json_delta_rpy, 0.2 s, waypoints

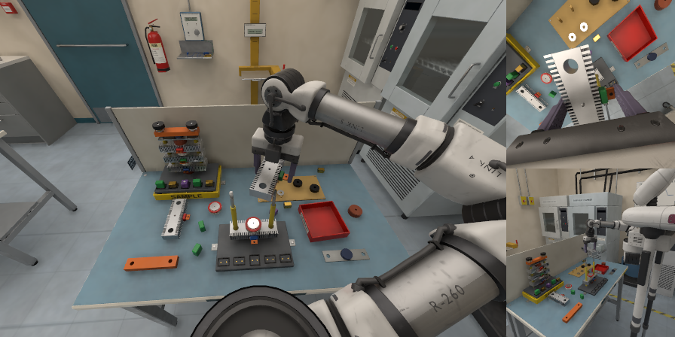R 613 -14 288, 1 0 -100, -25 -97 0, 81. Base. Camera 252 9 645, 72 7 -69, 9 -100 0

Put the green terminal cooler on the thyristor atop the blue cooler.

{"arm": {"position": {"x": 0.0, "y": -0.8, "z": 1.5}, "rotation": {"roll": 0.2, "pitch": 0.0, "yaw": 0.0}, "grip": 0.62}, "base": {"forward": -2.8, "left": 13.9, "turn_left": -0.1}}
